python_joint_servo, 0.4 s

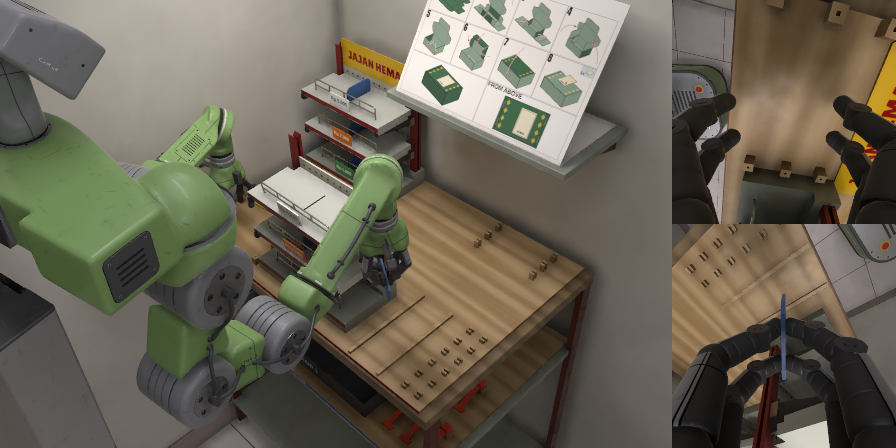R joints 3 -19 78 61 125 147 -17, 506 -203 1081, 14 7 -99, -72 69 -5, 0, tips 19 -6 146, 18 6 147, -18 6 146, -18 -7 146. L joints 13 29 32 30 144 109 -48, 618 321 934, 0 1 -100, 100 -1 0, 83, tips 18 50 147, 18 -49 147, -18 -49 147, -18 49 147. Torso joints 837. Base. Camera -338 -775 2062, 60 48 -64, 58 -81 -6
right.servo_j([0.058, -0.333, 1.360, 1.071, 2.180, 2.572, -0.300])
right.gripper.move(0.000)
right.move_thumb(0.019, -0.006, 0.146)
right.move_index(0.018, 0.006, 0.147)
right.move_middle(-0.018, 0.006, 0.146)
right.move_ring(-0.018, -0.007, 0.146)
left.servo_j([0.223, 0.501, 0.551, 0.516, 2.522, 1.905, -0.844])
left.gripper.move(0.083)
left.move_thumb(0.018, 0.050, 0.147)
left.move_index(0.018, -0.049, 0.147)
left.move_middle(-0.018, -0.049, 0.147)
left.move_ring(-0.018, 0.049, 0.147)
torso.move(0.837)
base.move(0.000, 0.000, 0.000)

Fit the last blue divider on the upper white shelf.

right.servo_j([-0.128, -0.045, 1.392, 0.846, 1.936, 2.801, 0.047])
right.move_thumb(0.019, 0.019, 0.130)
right.move_index(0.018, -0.030, 0.121)
right.move_middle(-0.018, -0.028, 0.122)
right.move_ring(-0.018, 0.027, 0.123)
left.servo_j([0.224, 0.498, 0.554, 0.517, 2.521, 1.907, -0.846])
left.gripper.move(0.084)
left.move_index(0.018, -0.050, 0.147)
left.move_middle(-0.018, -0.050, 0.147)
left.move_ring(-0.018, 0.050, 0.147)
